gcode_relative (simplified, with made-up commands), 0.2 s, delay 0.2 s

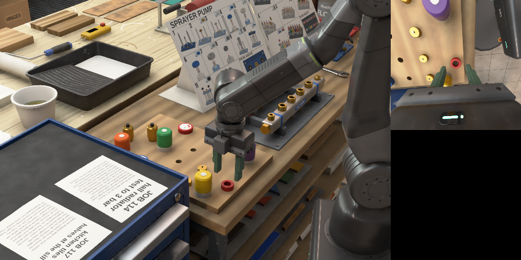R 388 -13 70, 0 -1 -100, -92 38 0, 48. Base. Camera 230 1045 846, 19 -83 -53, -97 -22 0

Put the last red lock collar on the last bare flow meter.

G91 G1 X0.1 Y-0.3 Z-9.3 A0.2 B-0.3 C0.0 S48.0
